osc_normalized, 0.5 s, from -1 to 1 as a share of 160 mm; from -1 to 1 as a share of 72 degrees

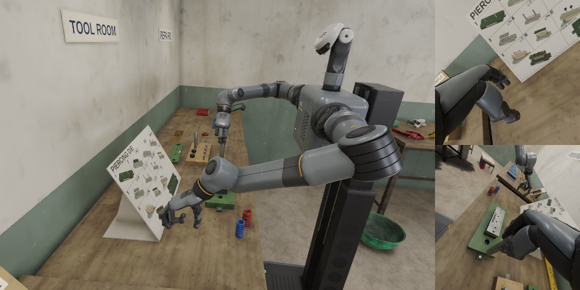R 440 -187 182, 0 4 -100, 11 99 4, 12, tips 17 32 123, 25 59 124, 6 62 124, -14 42 56. L 520 360 111, 0 1 -100, -100 -4 0, 65, tips 17 -6 123, 27 -87 125, 6 -87 125, -13 -40 66. Base. Camera 385 976 633, 7 -92 -38, -99 -10 6

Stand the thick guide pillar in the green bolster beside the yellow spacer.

[-0.060, 0.252, -0.121, -0.001, 0.000, 0.103, 1.00, 0.000, 0.000, 0.000, 0.000, 0.000, 0.000, 0.000, 0.000, 0.000, 0.000, 0.000, 0.000, 0.000, 0.000, 0.000, 0.000, 0.000, 0.000, -0.35, 0.000, 0.000, 0.000, 0.000, 0.000, 0.000, 0.000, 0.000, 0.000, 0.000, 0.000, 0.000, 0.000, 0.000, 0.000]
